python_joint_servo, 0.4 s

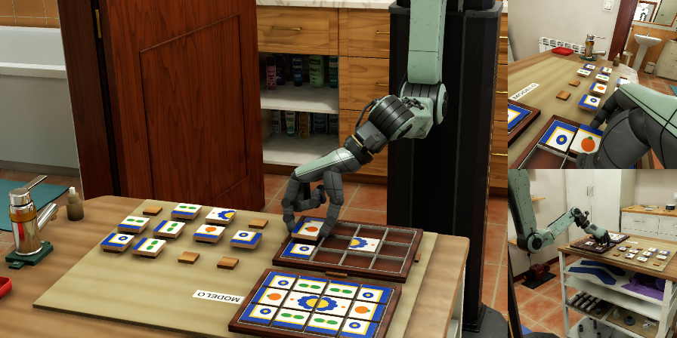R joints -1 0 110 -39 -83 93, 575 -119 49, 45 -3 -89, 4 -100 5, 28, tips 20 24 148, 19 88 150, 8 54 76, -13 52 67. Torso joints 651. Camera 1950 375 790, -84 -37 -39, -38 92 -5
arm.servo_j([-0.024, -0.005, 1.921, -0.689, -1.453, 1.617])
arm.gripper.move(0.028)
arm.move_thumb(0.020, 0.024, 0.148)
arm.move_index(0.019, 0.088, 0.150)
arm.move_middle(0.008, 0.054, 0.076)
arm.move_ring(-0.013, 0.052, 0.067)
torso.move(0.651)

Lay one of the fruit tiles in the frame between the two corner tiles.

arm.servo_j([-0.021, -0.008, 1.901, -0.690, -1.428, 1.612])
arm.gripper.move(0.013)
arm.move_thumb(0.020, 0.029, 0.148)
arm.move_index(0.020, 0.082, 0.149)
arm.move_middle(0.008, 0.053, 0.077)
